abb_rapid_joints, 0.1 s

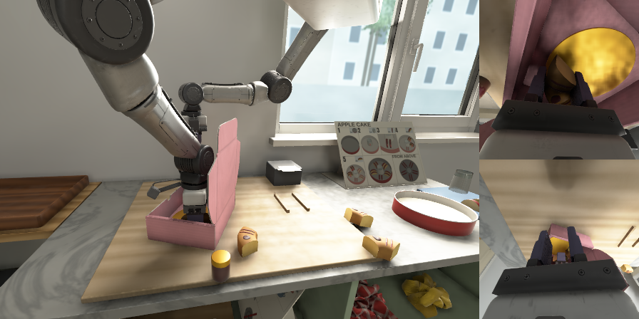R joints 27 -3 -61 73 22 -89 -86, 406 80 193, 0 0 -100, -59 -81 0, 30. L joints 27 44 -101 91 27 -47 -61, 219 264 48, 0 0 -100, 64 -77 0, 42. Torso joints 717. Base. Camera -143 639 378, 51 -81 -29, -84 -54 3
T_ROB_R: MoveAbsJ [27.0,-2.8,-60.6,72.9,22.0,-89.3,-86.4], vmax, fine, tool0;
T_ROB_R: g_MoveTo 29.6;
T_ROB_L: MoveAbsJ [27.2,44.4,-101.4,91.1,26.7,-46.7,-61.0], vmax, fine, tool0;
T_ROB_L: g_MoveTo 42.3;
Set_torso [716.9];
Set_base [0.0,0.0,0.0];

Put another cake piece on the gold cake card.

T_ROB_L: MoveAbsJ [26.7,43.3,-101.4,88.8,26.8,-45.4,-61.3], vmax, fine, tool0;
T_ROB_L: g_MoveTo 54.3;
